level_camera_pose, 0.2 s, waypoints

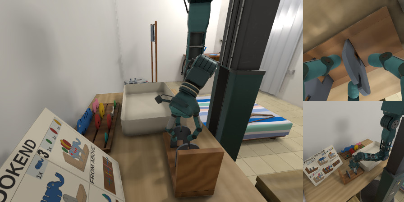R 98 319 395, -2 100 -2, 83 3 56, 46, tips 0 -30 152, 29 17 152, -26 15 152. Base. Camera 404, -1 42 91, 100 2 0
R525580349498600498583503556046t500500500i500500500m500500500 B500500500

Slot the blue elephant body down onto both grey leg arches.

R525578349498600498583503556045t500499500i498499500m499500500
